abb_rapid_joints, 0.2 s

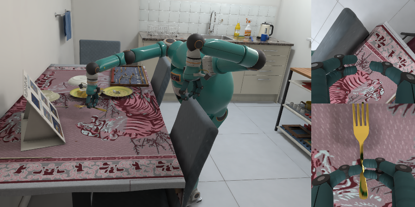R joints 105 21 -64 34 -107 87 -14, 674 -71 56, 5 -4 -100, -66 -75 0, 1, tips 0 -11 129, 12 7 130, -12 8 130. L joints 108 113 -69 99 -71 102 34, 401 498 289, 0 0 -100, 94 34 0, 21, tips 0 20 130, 12 -18 130, -12 -18 130. Torso joints 401. Base. Camera 1019 1343 690, -44 -81 -38, -89 45 6
T_ROB_R: MoveAbsJ [104.9,21.4,-63.8,34.3,-106.5,87.0,-14.1], vmax, fine, tool0;
T_ROB_R: g_MoveTo 1.2;
T_ROB_R: Set_thumb [0.0,-10.9,128.9];
T_ROB_R: Set_index [11.5,7.1,130.1];
T_ROB_R: Set_middle [-11.5,7.7,130.1];
T_ROB_L: MoveAbsJ [108.2,113.3,-69.1,98.9,-70.9,102.3,34.2], vmax, fine, tool0;
T_ROB_L: g_MoveTo 21.4;
T_ROB_L: Set_thumb [0.0,20.2,129.7];
T_ROB_L: Set_index [11.5,-18.4,130.3];
T_ROB_L: Set_middle [-11.5,-18.3,130.3];
Set_torso [400.5];
Set_base [0.0,0.0,0.0];

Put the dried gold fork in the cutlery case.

T_ROB_R: MoveAbsJ [104.9,21.4,-63.8,34.4,-106.6,87.0,-13.9], vmax, fine, tool0;
T_ROB_R: g_MoveTo 0.0;
T_ROB_R: Set_thumb [0.0,-8.4,127.6];
T_ROB_R: Set_index [11.5,5.0,129.0];
T_ROB_R: Set_middle [-11.5,5.6,129.1];
T_ROB_L: g_MoveTo 21.5;
T_ROB_L: Set_thumb [0.0,20.7,129.7];
T_ROB_L: Set_index [11.5,-18.5,130.2];
T_ROB_L: Set_middle [-11.5,-18.4,130.3];
Set_base [0.0,-0.1,0.0];
